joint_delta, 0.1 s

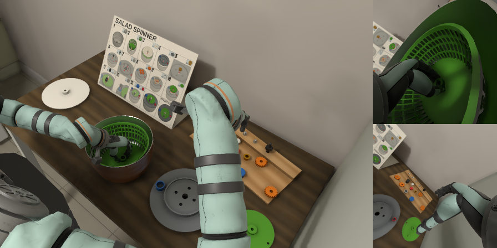R joints 33 67 -7 120 96 -111 75, 455 -330 358, 0 0 -100, 100 0 0, 81, tips 13 -10 103, 18 89 104, 3 90 105. L joints 30 22 -62 96 26 -78 84, 408 15 29, 1 -4 -100, -97 23 -2, 17, tips 14 -23 104, 18 -53 106, 4 -53 105. Torso joints 357. Base. Camera 53 -531 878, 53 42 -74, 64 -76 3

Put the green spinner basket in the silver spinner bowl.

R500500500501500500501500 L499501500502501498500486t499497499i500504499m500501500
